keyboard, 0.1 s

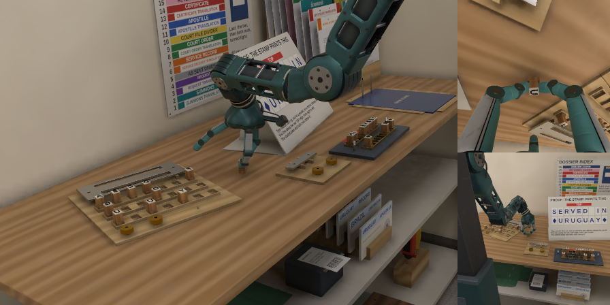R -11 484 1282, -17 98 2, -70 -11 -70, 81, tips 0 -16 152, 14 8 149, -99 57 134. Base. Camera 519, -3 34 94, 100 8 0

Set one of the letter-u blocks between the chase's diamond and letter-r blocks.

> d1 f1 x15
